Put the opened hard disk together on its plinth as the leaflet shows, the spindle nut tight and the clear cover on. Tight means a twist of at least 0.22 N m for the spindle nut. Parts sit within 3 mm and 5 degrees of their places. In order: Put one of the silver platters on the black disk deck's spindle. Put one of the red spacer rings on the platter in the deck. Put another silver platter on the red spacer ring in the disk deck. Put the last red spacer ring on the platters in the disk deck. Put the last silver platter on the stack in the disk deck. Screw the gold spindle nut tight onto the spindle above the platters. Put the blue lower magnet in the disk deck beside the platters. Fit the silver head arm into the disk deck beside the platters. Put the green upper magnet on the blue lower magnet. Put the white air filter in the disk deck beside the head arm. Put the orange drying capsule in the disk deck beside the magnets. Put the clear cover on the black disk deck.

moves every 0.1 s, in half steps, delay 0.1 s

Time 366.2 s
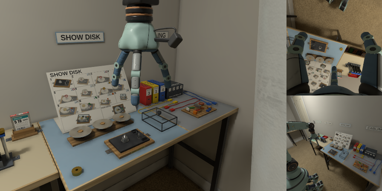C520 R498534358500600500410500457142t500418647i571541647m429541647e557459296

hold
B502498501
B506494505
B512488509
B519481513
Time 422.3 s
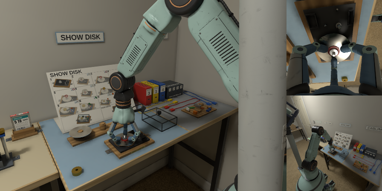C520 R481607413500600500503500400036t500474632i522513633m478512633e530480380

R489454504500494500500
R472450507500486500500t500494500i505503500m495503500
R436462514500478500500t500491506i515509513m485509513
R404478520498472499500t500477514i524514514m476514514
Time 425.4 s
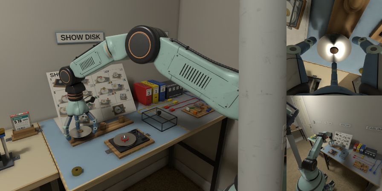C520 R432604424500600501551500414100t500443647i550529647m450529647e503512386

Rt500501500i496498500m504498500
Rt500497500i499500500m501500500
Rt500501500i495497500m506498500
Rt500501500m506497500
Rt500503500i493496500m507496500
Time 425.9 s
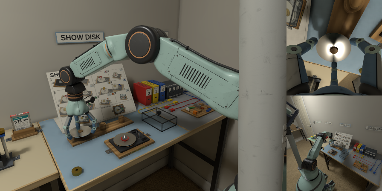C520 R432604424500600501551500414092t500444647i546526647m454526647e503512386

Rt500503500
hold
Rm507497499
R500498500
R500488500
R502474501m506498500
R514464498i493498499
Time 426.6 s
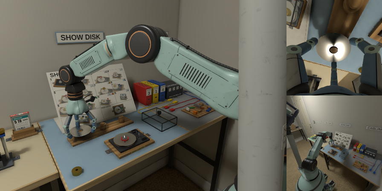C520 R432602424500600501551500414090t500445647i546525647m455525646e503511386

R537462493
R572472484500502500500
R604484477500504500500
R624490473498504499500
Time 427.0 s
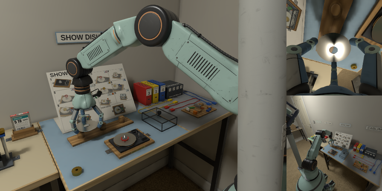C520 R446595421499600501549501413091t500445647i545525646m454525647e514495383

R629492471499504497500
R624496473499504497500
R610502473
R587518480499502497500
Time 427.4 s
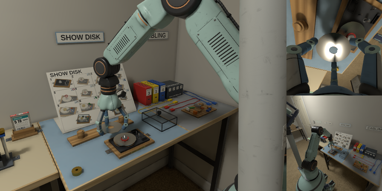C520 R470595416500600501547501412091t500445647i545525646m454525647e527482379

R560532486499502497500
R529536494
R510532498
R503518499
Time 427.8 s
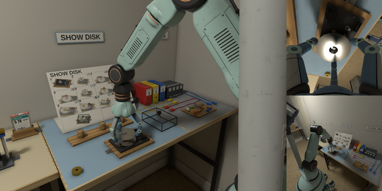C520 R481601413500600500546500411091t500445647i545526646m454525647e532478378

hold
R500500500
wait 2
R500502500
R503506499
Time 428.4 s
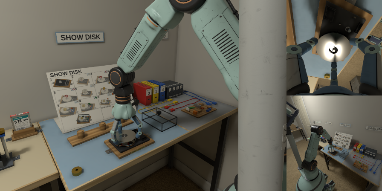C520 R481603413501600500546500411091t500445647i545526646m454525647e531479379

R503510499501502503500
R501510498
R500508500500500500500
hold
